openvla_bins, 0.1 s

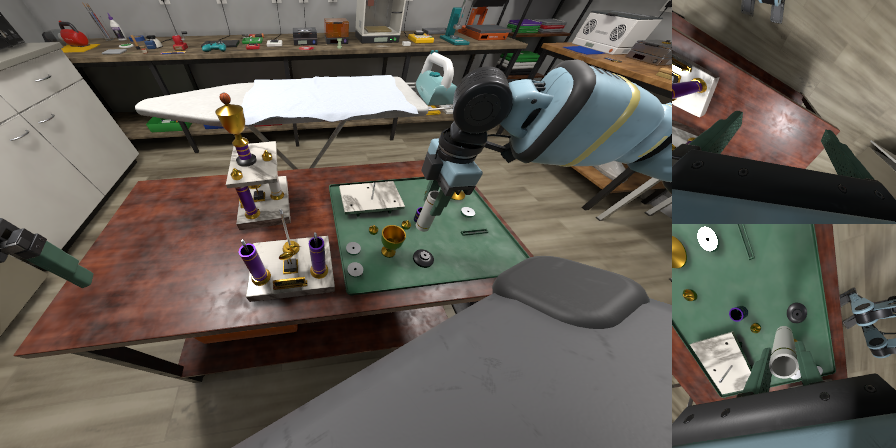R 209 -44 483, 0 65 76, 8 76 -64, 31. L -386 88 274, 0 65 76, -90 33 -29, 110. Base. Head -26 49. Camera 511, 0 -65 -76

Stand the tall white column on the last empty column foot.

110 125 123 128 128 128 59 128 128 128 128 128 128 255 128 128 128 128 128
